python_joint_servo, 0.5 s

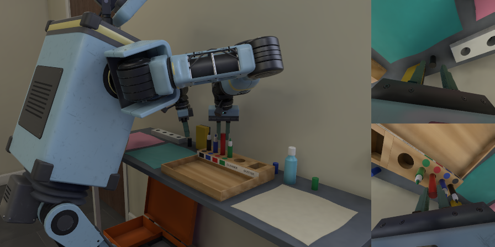R joints -52 137 64 115 -92 62 -154, 468 -171 123, 13 12 -98, -71 70 -1, 19. L joints 101 32 -90 95 -106 75 -156, 533 122 66, 14 -11 -98, 65 76 1, 38. Torso joints 437. Base. Camera -398 -989 452, 62 75 -23, 77 -64 0
right.servo_j([-0.911, 2.400, 1.111, 2.006, -1.602, 1.082, -2.687])
right.gripper.move(0.019)
left.servo_j([1.755, 0.566, -1.576, 1.666, -1.847, 1.306, -2.718])
left.gripper.move(0.038)
torso.move(0.437)
base.move(0.000, 0.000, 0.000)

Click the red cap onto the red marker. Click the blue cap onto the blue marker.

right.servo_j([-0.938, 2.408, 1.092, 1.995, -1.634, 1.056, -2.677])
right.gripper.move(0.010)
left.servo_j([1.758, 0.562, -1.574, 1.658, -1.844, 1.308, -2.723])
torso.move(0.436)
